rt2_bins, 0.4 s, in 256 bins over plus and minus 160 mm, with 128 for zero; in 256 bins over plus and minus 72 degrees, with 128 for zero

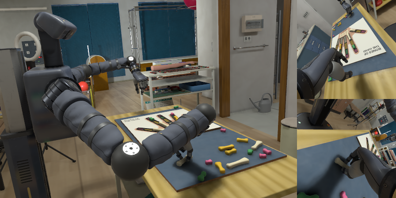R 462 -283 30, 18 10 -98, -49 87 0, 4, tips 15 32 124, 16 60 125, 6 44 73, -10 40 65, -22 39 59. L 520 410 162, 0 0 -100, -24 97 0, 20, tips 15 -23 125, 15 -71 126, 7 -44 74, -10 -41 66, -21 -39 60. Base. Camera 86 -1029 463, 31 92 -23, 94 -34 -8

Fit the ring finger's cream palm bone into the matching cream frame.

0 138 151 156 128 129 111 255 128 129 127 129 127 128 128 128 126 128 128 126 128 129 127 128 128 128 128 128 128 203 128 128 128 128 128 128 128 128 128 128 128 128 128 128 128 128 128 128
